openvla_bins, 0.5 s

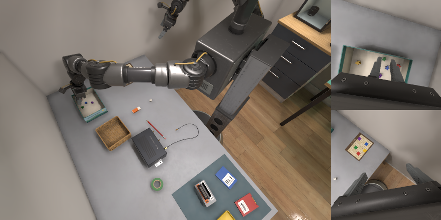R -26 -519 1101, -48 32 81, 11 -90 42, 110. L -532 -55 1034, -32 63 71, -58 -72 38, 25. Base. Camera 969, 4 -50 -87

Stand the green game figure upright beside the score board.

128 128 128 128 128 128 255 126 147 159 128 128 128 57 128 128 128
